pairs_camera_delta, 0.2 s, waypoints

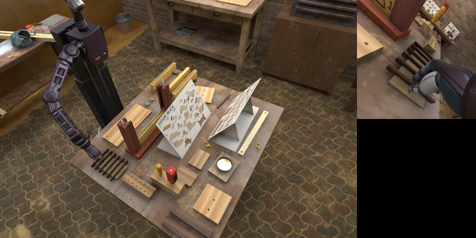R -498 241 1429, 8 63 77, 83 39 -40, 2, tips 12 31 105, 20 45 107, 5 46 105, -8 34 50, -17 33 46. Base. Camera 1232, -8 -64 -77

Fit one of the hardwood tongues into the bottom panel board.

position x=+0 y=+0 z=+0 rotation rx=+0.0 ry=-0.1 rz=+0.0 grip=-2 thumb thumb_x=+2 thumb_y=+13 thumb_z=-4 index index_x=-1 index_y=-3 index_z=-1 middle middle_x=+1 middle_y=-4 middle_z=-2 ring ring_x=+0 ring_y=+0 ring_z=-1 little little_x=+1 little_y=-1 little_z=+0 | base forward=+0 left=+0 turn_left=+0.0
